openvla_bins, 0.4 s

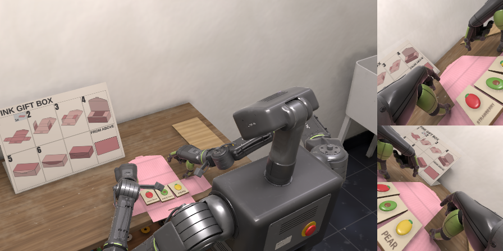R -42 158 1681, -39 58 72, -70 -69 17, 45, tips 15 6 125, 15 88 125, 6 44 74, -10 40 66, -22 39 60. L -205 203 1607, -10 47 88, 11 88 -46, 45, tips 15 -6 124, 15 -88 125, 6 -43 75, -10 -40 66, -22 -39 59. Base. Camera 1166, 5 -80 -60

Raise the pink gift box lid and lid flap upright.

145 145 107 128 125 126 130 128 127 127 128 128 128 128 128 128 128 128 128 128 128 128 142 145 108 128 126 126 125 128 128 129 128 128 128 128 128 128 128 128 128 128 128 128 128 128 128
